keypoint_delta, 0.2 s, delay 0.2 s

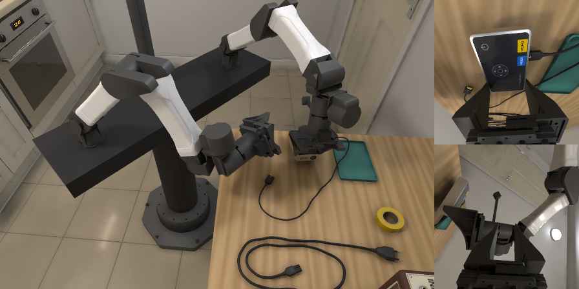R 122 513 575, 77 -12 63, -37 -88 29, 34. L 251 639 576, -1 96 -27, 100 3 8, 70. Camera 681, -2 72 69, 100 2 0

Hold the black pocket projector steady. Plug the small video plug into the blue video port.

R500500500500500500500500500 L501521501494499500514503505
